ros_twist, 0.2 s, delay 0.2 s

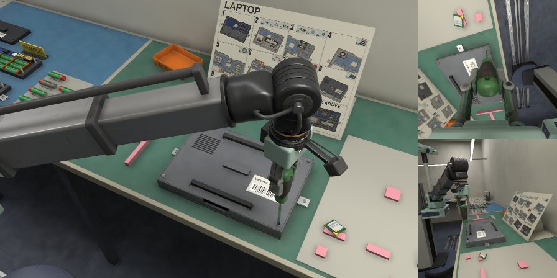R 387 -733 203, 0 0 -100, -97 25 0, 31. Base. Camera -59 -847 820, 58 35 -74, 46 -88 -6

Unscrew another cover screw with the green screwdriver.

twist: {linear: {x: 0.004, y: -0.002, z: 0.065}, angular: {x: 0.00, y: 0.00, z: 0.15}}
gripper: {position: 0.022}
cmd_vel: {linear: {x: 0.000, y: 0.000}, angular: {z: 0.00}}
